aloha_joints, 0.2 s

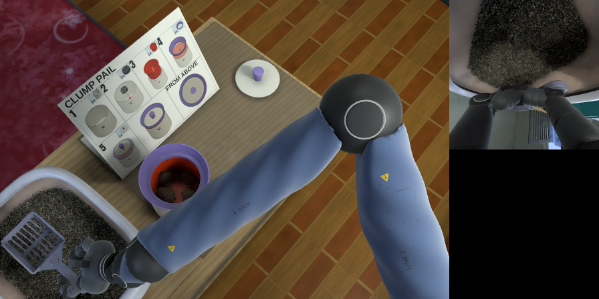R joints 124 17 -123 116 -32 -17 51, 787 152 151, 53 45 -71, -69 72 -6, 0, tips 0 -3 165, 15 -27 116, -15 32 178. Torso joints 531. Base. Camera 444 -29 1173, 30 -26 -92, -65 -76 0
[2.165, 0.295, -2.140, 2.021, -0.565, -0.297, 0.885, 0.00, 0.000, -0.003, 0.165, 0.015, -0.027, 0.116, -0.015, 0.032, 0.178, 0.531, 0.000, 0.000, 0.000]

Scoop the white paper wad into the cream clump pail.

[2.172, 0.300, -2.126, 2.003, -0.595, -0.197, 0.909, 0.00, 0.000, 0.003, 0.162, 0.015, -0.027, 0.117, -0.015, 0.015, 0.173, 0.530, 0.000, 0.000, -0.003]
